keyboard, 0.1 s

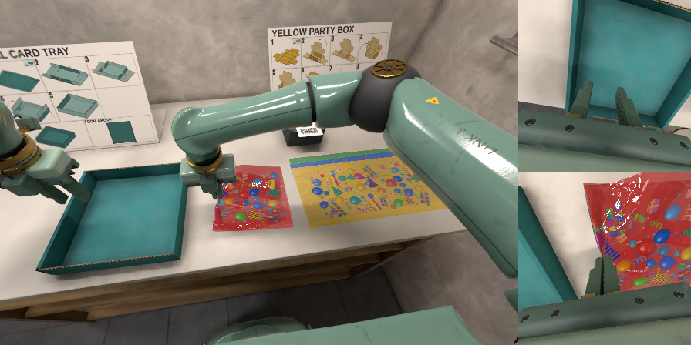R -105 451 273, 2 100 0, 99 -2 12, 2. L -400 387 227, 0 100 0, 99 0 12, 35. Base. Head -8 53. Camera 1294, 0 80 60, 100 0 0

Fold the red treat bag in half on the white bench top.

R> a7 f11 s1
